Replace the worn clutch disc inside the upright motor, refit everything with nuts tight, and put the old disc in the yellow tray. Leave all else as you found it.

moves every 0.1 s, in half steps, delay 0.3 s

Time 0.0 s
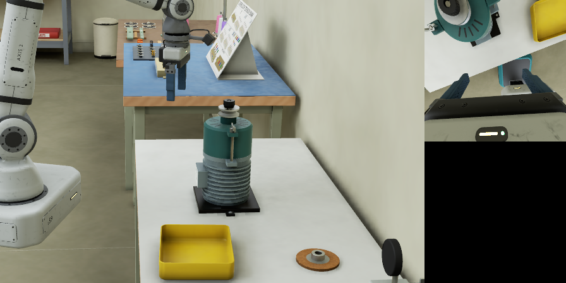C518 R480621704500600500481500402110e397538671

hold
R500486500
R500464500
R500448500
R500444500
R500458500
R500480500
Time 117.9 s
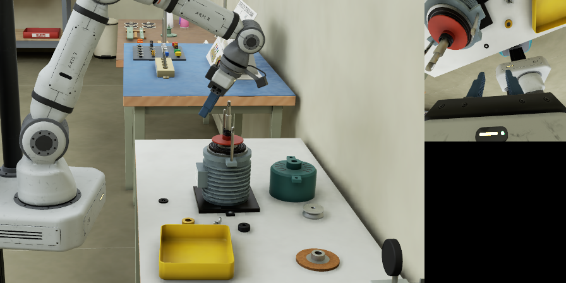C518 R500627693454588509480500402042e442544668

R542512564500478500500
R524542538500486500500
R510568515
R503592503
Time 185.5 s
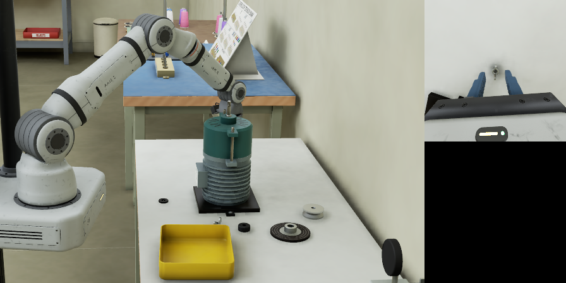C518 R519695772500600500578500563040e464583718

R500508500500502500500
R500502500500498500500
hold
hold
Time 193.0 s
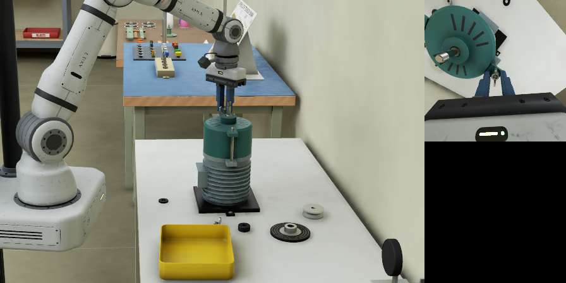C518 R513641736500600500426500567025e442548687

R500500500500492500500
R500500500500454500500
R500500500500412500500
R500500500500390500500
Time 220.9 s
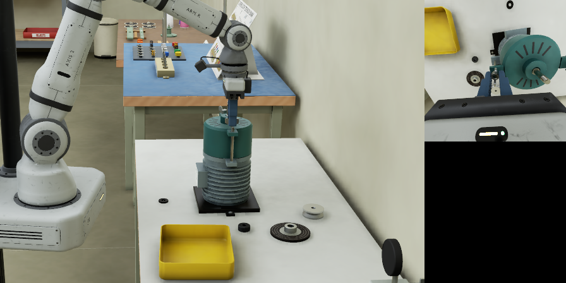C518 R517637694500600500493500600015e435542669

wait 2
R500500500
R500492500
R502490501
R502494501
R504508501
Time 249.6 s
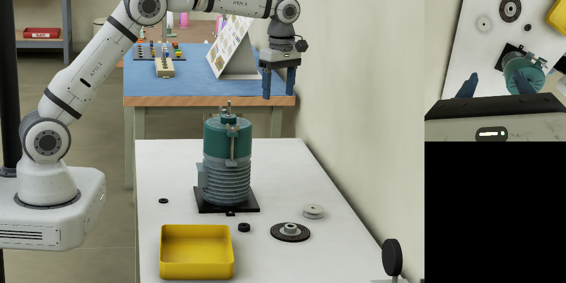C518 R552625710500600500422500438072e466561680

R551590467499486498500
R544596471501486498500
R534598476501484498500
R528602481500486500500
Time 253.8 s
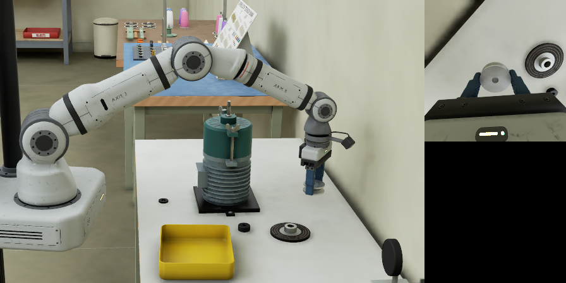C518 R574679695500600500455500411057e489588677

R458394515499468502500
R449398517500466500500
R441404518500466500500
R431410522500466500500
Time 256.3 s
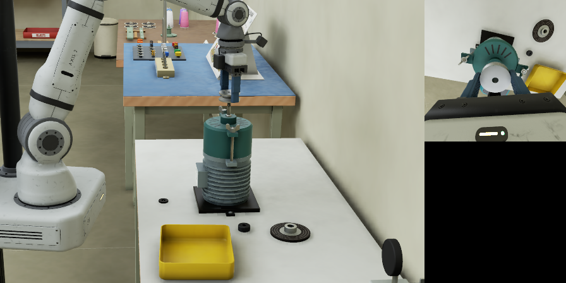C518 R516626715500600500540500408057e435543676

hold
R500514500
R500530500
R500540500
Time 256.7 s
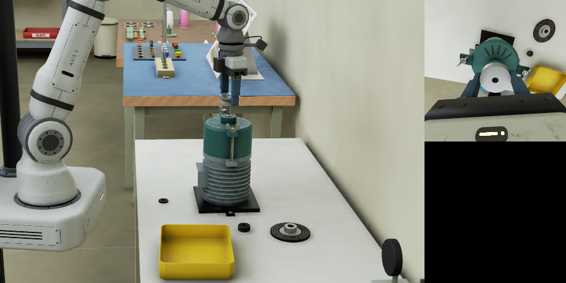C518 R516628715500600500540500408057e436543676

R500536500
R500526500
R500512500500500500515
hold
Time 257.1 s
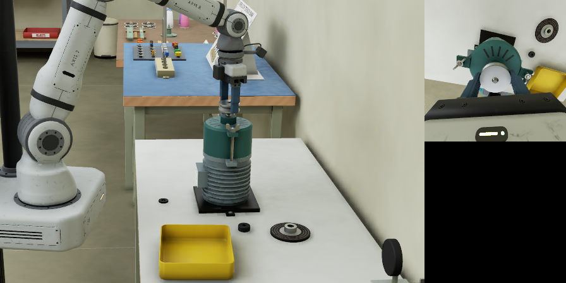C518 R516634715500600500540500408057e437544676

hold
hold
hold
hold
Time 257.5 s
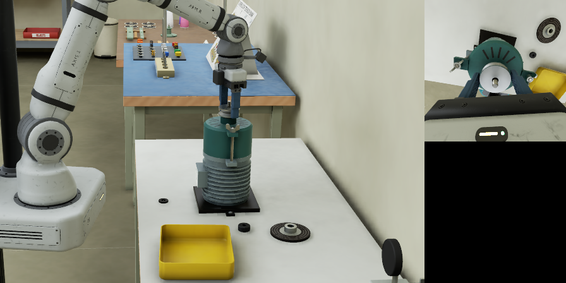C518 R516636715500600500540500408067e438544677

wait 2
R500476500
R500452500500500500476
R498434499
R494436500
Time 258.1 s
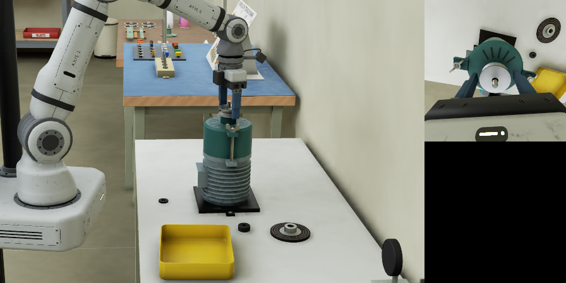C518 R516636715500600500540500408072e438544677

R476456497
R452484495500498500500
R427516492500496500500
R413542492500496500500
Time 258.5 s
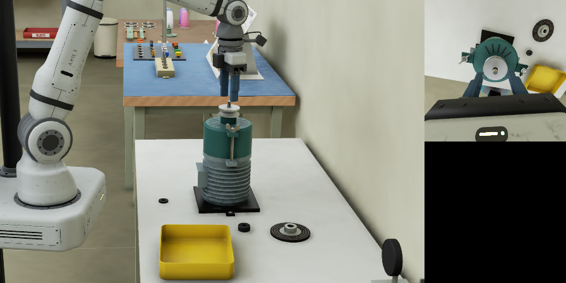C518 R515624715501600500540500408049e435542675

R413562492499496502500
R419572492501496502500
R427580492502496501500
R431584493500494500500
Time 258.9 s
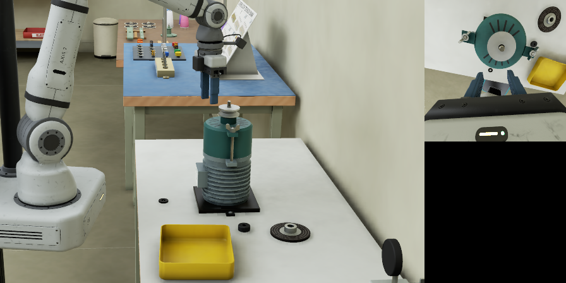C518 R500629713501600500542499409048e424539671

R437590495500494500500
R445594495499494502500
R454598493
R462600495500496500500
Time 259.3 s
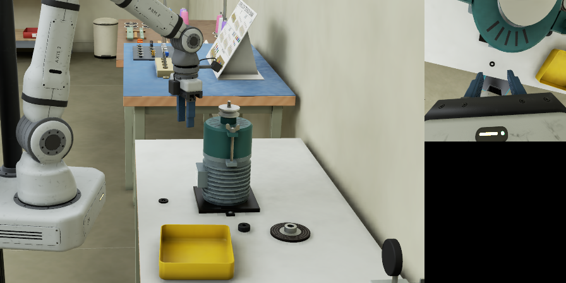C518 R485645712500600500546500411048e418538669

R468604497500494500500
R471604498500494500500
R480606498500496500500
R486602498500496500500
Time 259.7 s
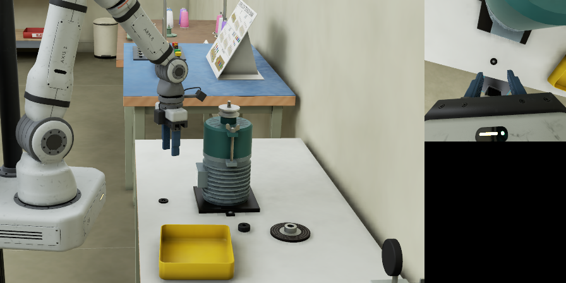C518 R475669711500600500549500413048e425540676

R492586498
R498562499
R498534499
hold
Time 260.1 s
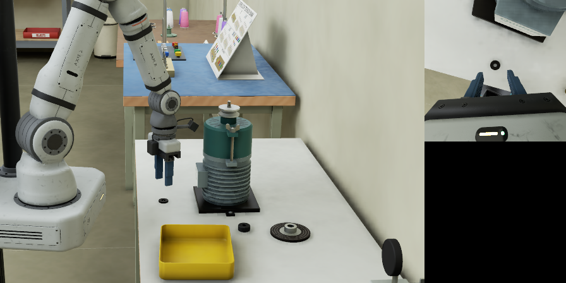C518 R471688710500600499551500414048e436545684

hold
hold
R502516501
R504532501
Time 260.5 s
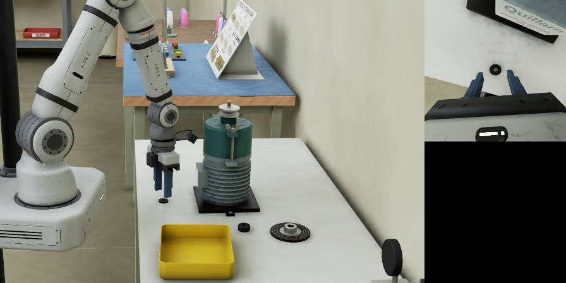C518 R471694710500600500552500414048e443549689

R504534501
R502522501500502500468
R498510499
R500504500501498498500
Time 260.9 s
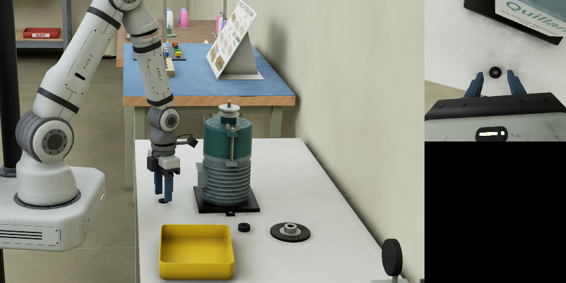C518 R472698710500600500552500414048e446551691

hold
hold
hold
hold
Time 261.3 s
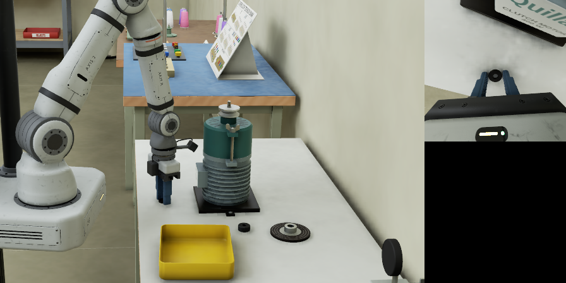C518 R472701710500600500552500414027e448553693

hold
R500476500
R500450500500498500500
R502422501
R504404499499496502500
R510394501499494502500
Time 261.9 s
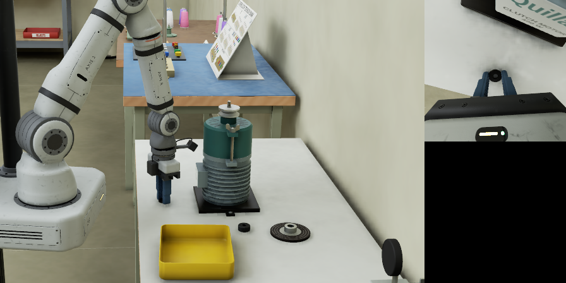C518 R472699710500600500552500415025e447552692

R514392502500494500500
R520394504500494500500
R526394503500492500500
R532396503500492500500
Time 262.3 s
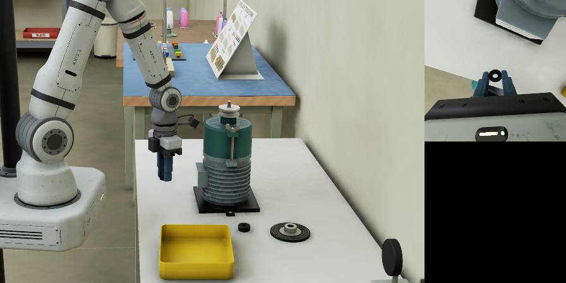C518 R473680710500600500554500416025e433543681

R539398503500492500500
R546402505500492500500
R552406507500492500500
R560410507500494500500
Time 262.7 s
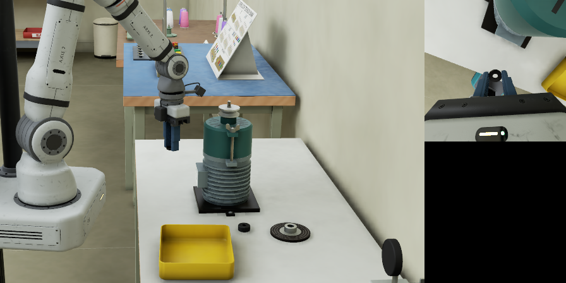C518 R478658711500600500559500419025e420538672

R567416507500494500500
R577426507500492500500
R585434510500492500500
R588450511498494499500
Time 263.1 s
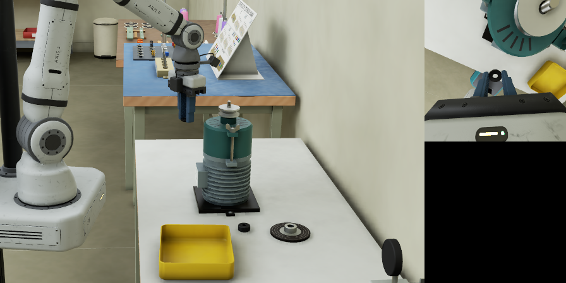C518 R488638712500600500563500422025e417537669

R587468510498496499500
R569494507500496500500
R546514505
R520514502
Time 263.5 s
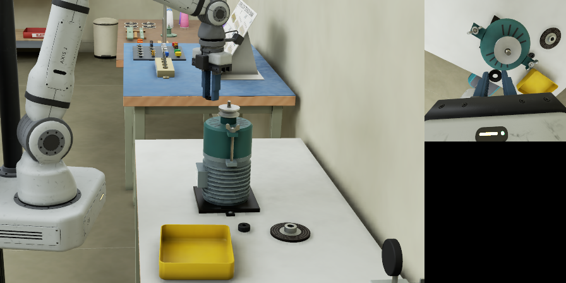C518 R505624714500600500567500426025e426540672

R506506500
hold
R500500500
hold
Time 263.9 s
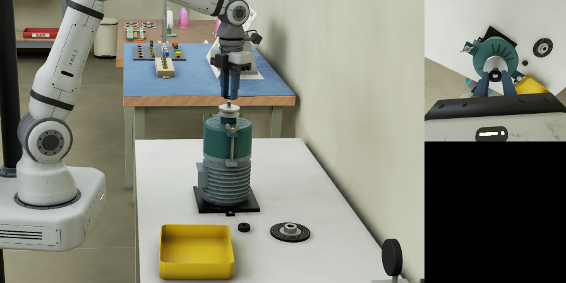C518 R516625715499600500568500427025e435543676

R499506502
R499512502
R499516502
R500512500
R498508499
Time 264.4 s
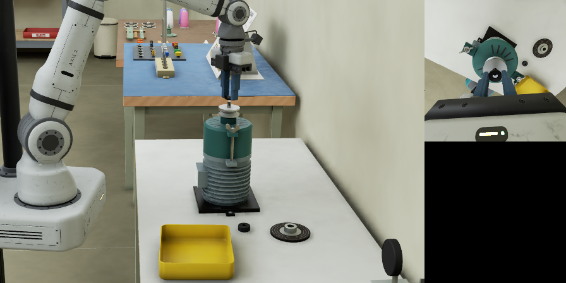C518 R516625715500600500568500427025e435543676

hold
R500500500
hold
hold
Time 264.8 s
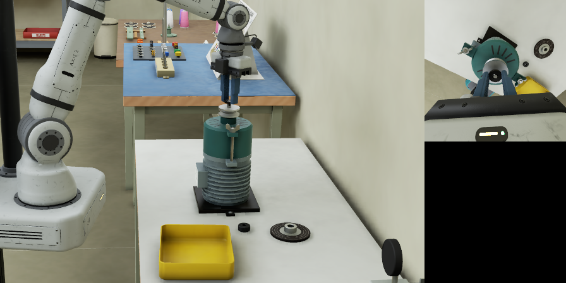C518 R516628715500600500568500427025e436543676

hold
R500510500
R500518500
R500516500
R500508500500500500523
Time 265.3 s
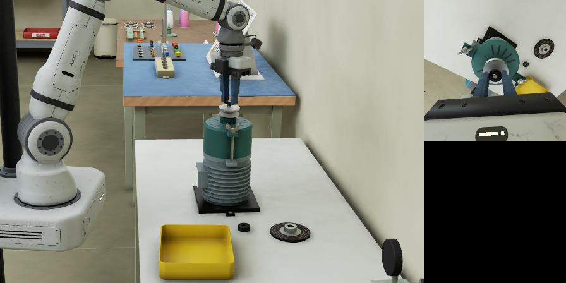C518 R516628715500600500568500427025e436543676

hold
hold
hold
hold
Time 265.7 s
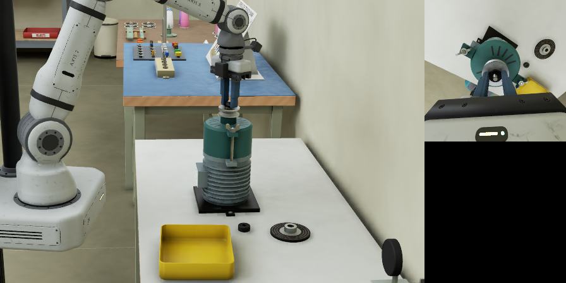C518 R516630715500600500568500427025e437543676

hold
hold
hold
R500478500
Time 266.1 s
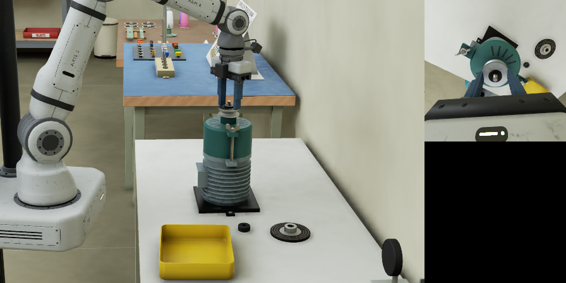C518 R516631715500600500568500427048e437543676

R499454498
R502442484501496498497
R507450467500490500500
R516468436500484500500
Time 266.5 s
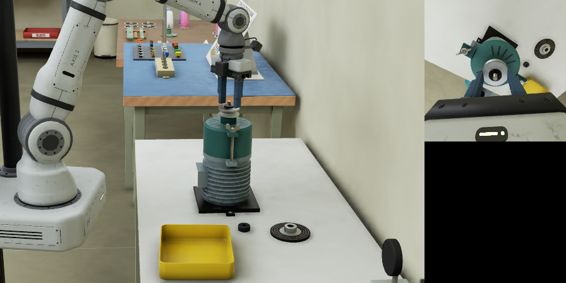C518 R516629715500600500568500427048e436543676

R521490412500478500500
R523512398500474500500
R523532398498470499500
R523552405498468499500
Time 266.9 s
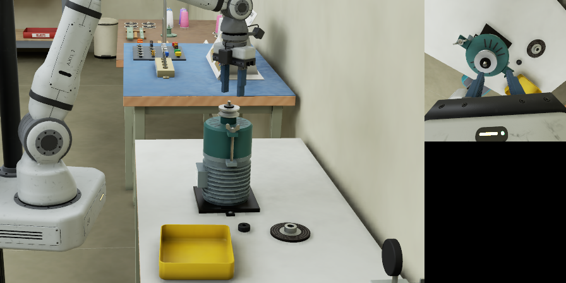C518 R518620706500600500574500433045e434542673

R518566414498466499500
R517578426500466500500
R514588435500464500500
R513596448498464499500
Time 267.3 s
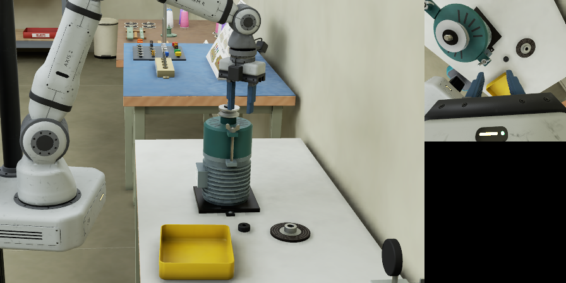C518 R523630684500600500588500453045e437542666

R510602457498464499500
R507604469498466499500
R505608476500466500500
R504608487501468498500
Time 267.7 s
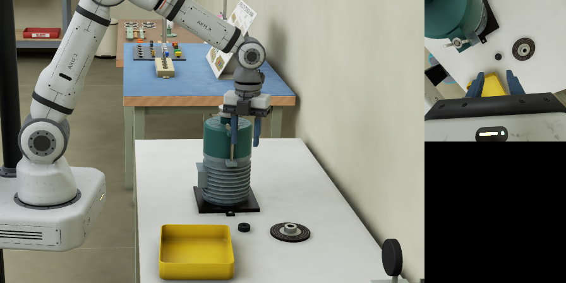C518 R526649672500600500597500477045e445546664

R502610492501470498500
R501608496500472500500
R500604500500474500500
R500588500498480499500
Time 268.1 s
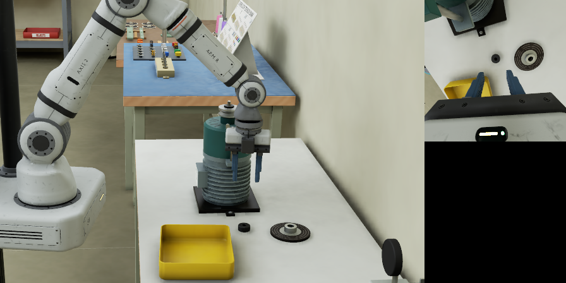C518 R527669669500600500600500498045e454550663

R498564499499488498500
R498534499501494498500
hold
hold
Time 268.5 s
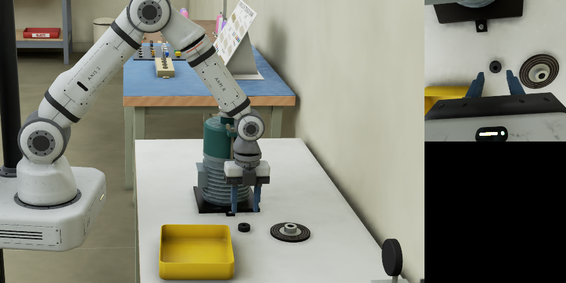C518 R527689669499600500599501514045e466559664

hold
hold
R502514501
R502528501
R502534501
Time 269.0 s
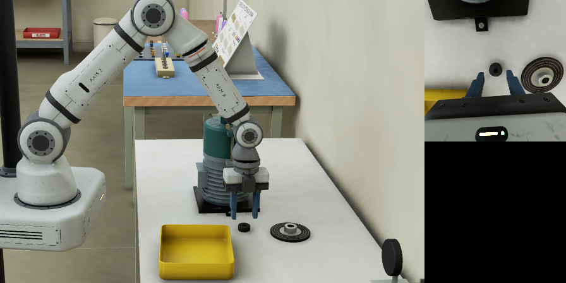C518 R527692669500600500599500516045e468561664

R500528500
R500520500500502500500
R500514500500504500475
R500508500500502500500
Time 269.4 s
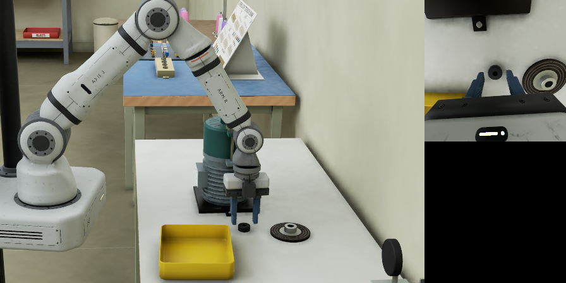C518 R527696669500600500599500516045e471563664

R500502500500498500500
hold
hold
hold
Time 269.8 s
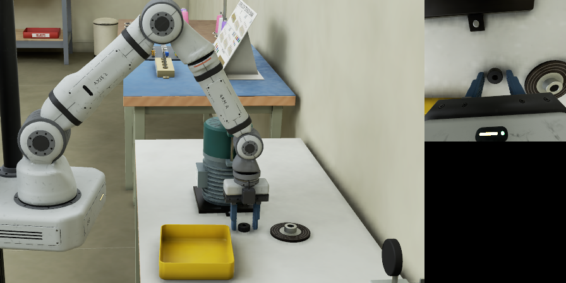C518 R527700669500600500599500514044e473565664

hold
hold
R500474500500496500500
R500444500500490500500
R498412499500478500500
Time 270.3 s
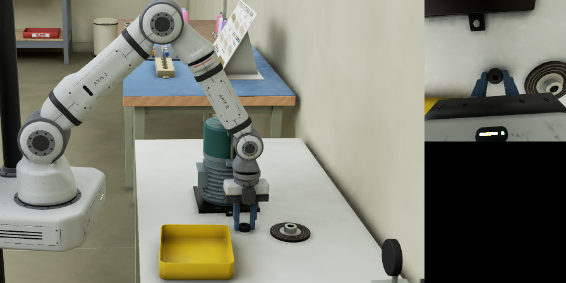C518 R527700669500600500599500515031e473565664

R498394499500466500500
R499382502500456500500
R499380504500450500500
R497382510500446500500
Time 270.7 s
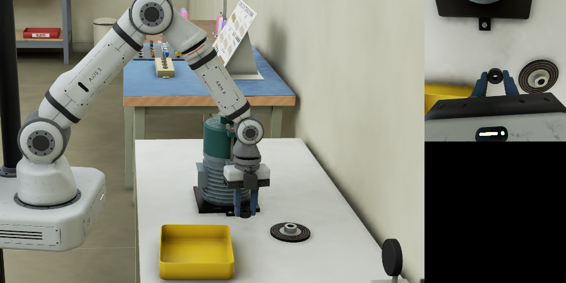C518 R527687669500600500596500526031e467560664

R496384515500444500500
R493386525500442500500
R493388533499440502500
R489392545499438502500
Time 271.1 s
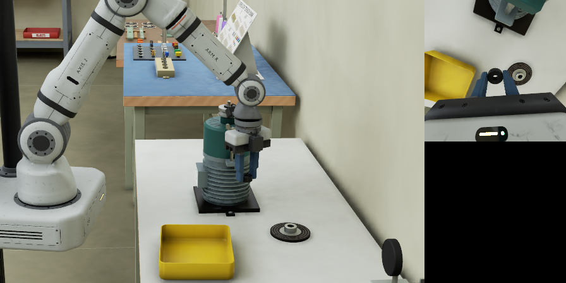C518 R527662670500600500581499559031e453550663

R487398552500438500500
R483406566500440500500
R482414578500442500500
R481430590500444500500
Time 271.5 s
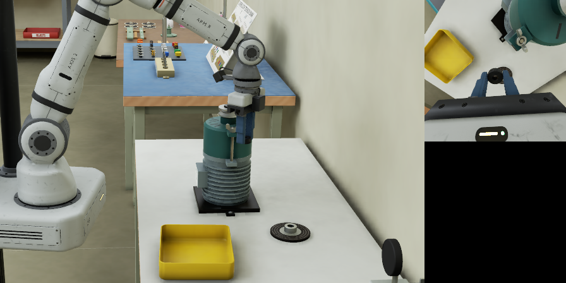C518 R525640678500600500548500588031e442544665

R476446599502446501500
R474468607502452501500
R474490605500458500500
R481514582500466500500
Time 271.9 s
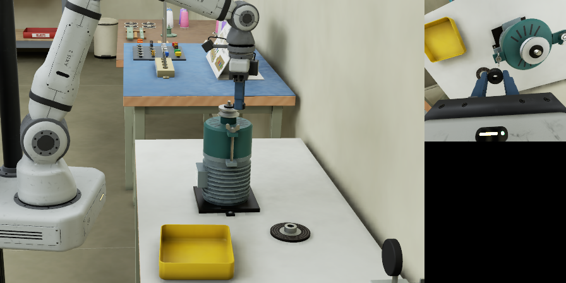C518 R521623694500600499508501600031e435542668

R487528554502476501500
R493524525
hold
R500500500500500500500
